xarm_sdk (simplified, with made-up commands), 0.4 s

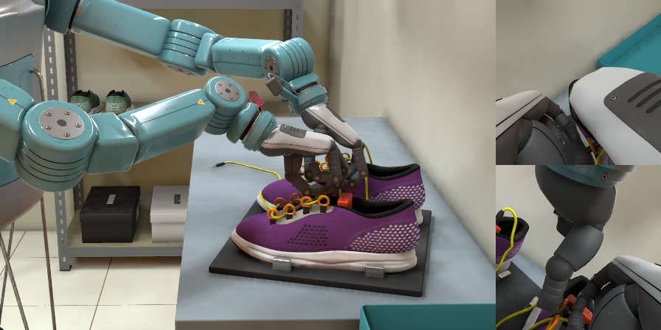R 664 37 114, 37 6 -93, 93 5 38, 0, tips 18 39 107, 19 51 109, 7 45 63. L 663 69 113, -8 -33 -94, -100 -1 8, 6, tips 18 -32 106, 18 -62 108, 7 -43 74. Base. Camera 834 -1166 555, -23 92 -31, 97 24 1
right.set_servo_cartesian([664.0, 36.8, 114.2, 158.0, -2.0, 94.1])
right.set_gripper_position(0)
right.move_thumb(17.8, 38.6, 106.7)
right.move_index(19.5, 51.3, 108.6)
right.move_middle(6.6, 44.9, 63.0)
left.set_servo_cartesian([662.6, 69.4, 112.8, 174.9, -19.0, -87.7])
left.set_gripper_position(49)
left.move_thumb(17.7, -32.2, 106.0)
left.move_index(18.0, -62.3, 107.7)
left.move_middle(6.6, -43.2, 74.1)
base.move(0.0, 0.0, 0.0)

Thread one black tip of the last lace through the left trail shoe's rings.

right.set_servo_cartesian([664.3, 19.6, 126.2, 163.4, 10.1, 93.4])
right.move_thumb(18.8, 49.6, 99.7)
right.move_index(21.3, 40.1, 101.0)
right.move_middle(6.7, 45.0, 63.0)
left.set_servo_cartesian([663.1, 64.0, 128.1, 172.2, -30.1, -88.1])
left.set_gripper_position(52)
left.move_thumb(17.6, -32.2, 106.0)
left.move_index(18.0, -62.2, 108.1)
left.move_middle(6.6, -43.2, 74.3)
